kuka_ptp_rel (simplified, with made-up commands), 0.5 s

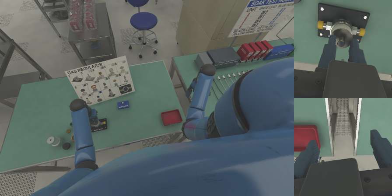R joints 43 11 100 0 -111 -43, 386 -496 176, 0 0 -100, 0 -100 0, 94. L joints -3 8 90 0 -98 -7, 488 190 102, -1 0 -100, -17 -98 0, 26. Torso joints 828. Base. Camera 93 -26 916, 45 -19 -87, -39 -92 0

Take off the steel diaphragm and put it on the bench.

R: PTP_REL {A1 0.02, A2 0.18, A3 -0.38, A4 0.01, A5 0.13, A6 -0.02}
L: PTP_REL {A1 -0.11, A2 0.25, A3 -2.26, A4 -0.05, A5 1.97, A6 0.10}
